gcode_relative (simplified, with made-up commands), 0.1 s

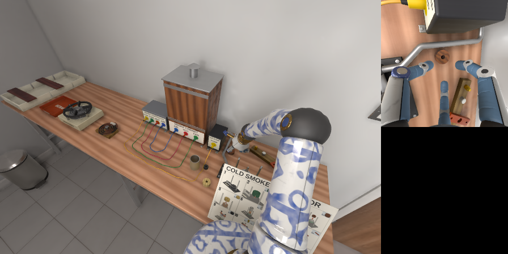R 635 -69 884, 40 1 -91, 48 -85 20, 50, tips 0 -33 147, 29 16 147, -29 16 146. Base. Camera 23 156 1609, 73 4 -69, 6 -100 0

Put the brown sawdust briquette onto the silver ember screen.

G91 G1 X2.3 Y1.1 Z-2.4 A-0.4 B0.3 C1.5 S50.1
